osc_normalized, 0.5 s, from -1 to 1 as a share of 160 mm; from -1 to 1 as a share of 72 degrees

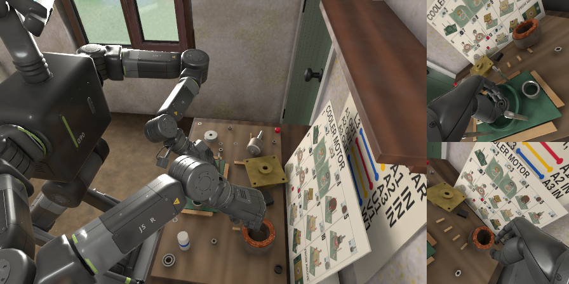R 549 -197 164, 0 0 -100, 96 27 0, 9, tips 15 30 125, 15 64 126, 6 44 74, -10 40 66, -21 39 59. L 408 0 47, 1 0 -100, -100 -10 -1, 13, tips 15 -34 124, 24 -60 125, 6 -63 126, -10 -40 66, -21 -39 60. Base. Camera 546 -530 744, -13 70 -70, 99 15 -3

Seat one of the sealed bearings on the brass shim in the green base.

[0.000, 0.000, 0.000, 0.000, 0.000, 0.000, 0.81, 0.000, 0.000, 0.000, 0.000, 0.000, 0.000, 0.000, 0.000, 0.000, 0.000, 0.000, 0.000, 0.000, 0.000, 0.000, 0.007, 0.022, -0.001, 0.000, 0.000, 0.000, 0.76, 0.000, 0.000, 0.000, 0.000, 0.000, 0.000, 0.002, 0.021, -0.010, 0.000, 0.000, 0.000, 0.000, 0.000, 0.000, 0.000, 0.000, 0.000]
